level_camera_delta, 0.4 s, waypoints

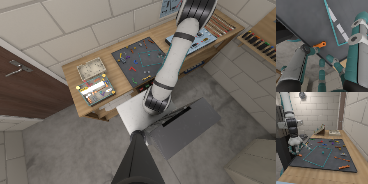R 289 765 599, 0 100 0, 90 0 44, 28, tips 0 -22 147, 111 -36 131, 13 18 146, -13 18 147, -111 -36 131. Base. Camera 825, 0 93 36, 100 0 0

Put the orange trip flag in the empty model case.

R486526503500520500500t500500500i503499497m500500500r500500500l497499497 B500500500
